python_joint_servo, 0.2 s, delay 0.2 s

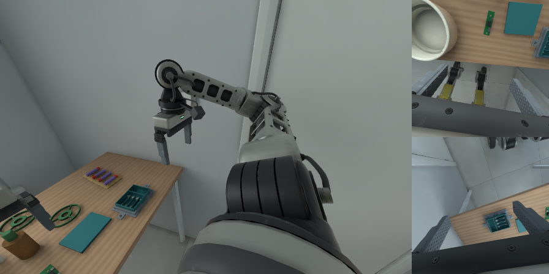R joints 152 88 -126 123 -74 110 -142, 298 -370 1100, 0 0 -100, 0 100 0, 110. L joints 106 5 -98 81 -74 87 -106, 438 -40 1043, 0 0 -100, 0 -100 0, 110. Torso joints 432. Base. Camera 78 -84 1332, 36 -80 -48, -91 -41 0
right.servo_j([2.645, 1.536, -2.193, 2.153, -1.283, 1.924, -2.484])
right.gripper.move(0.110)
left.servo_j([1.841, 0.096, -1.702, 1.408, -1.287, 1.516, -1.855])
left.gripper.move(0.110)
torso.move(0.432)
base.move(0.000, 0.000, 0.000)

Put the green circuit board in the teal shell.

right.servo_j([2.634, 1.513, -2.201, 2.139, -1.282, 1.906, -2.486])
left.servo_j([1.836, 0.100, -1.704, 1.397, -1.289, 1.516, -1.869])
base.move(0.017, 0.000, 0.009)
